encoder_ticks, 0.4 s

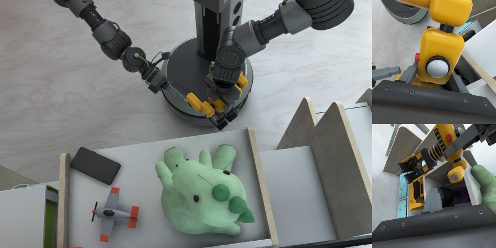R joints 92 -5 -123 89 5 2 -154, 452 245 241, -7 88 -47, 38 45 81, 0. L joints -34 132 21 131 -46 11 146, 406 376 286, 6 -8 -99, 19 98 -7, 70. Torso joints 641. Camera 821 659 1280, -26 -30 -92, -61 79 -8
3096,1996,651,3062,2107,2067,298,0,1655,3549,2282,3534,1522,2171,3704,70,641

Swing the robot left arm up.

3109,1943,661,3017,2098,2069,339,1,1657,3551,2283,3534,1521,2176,3706,60,641
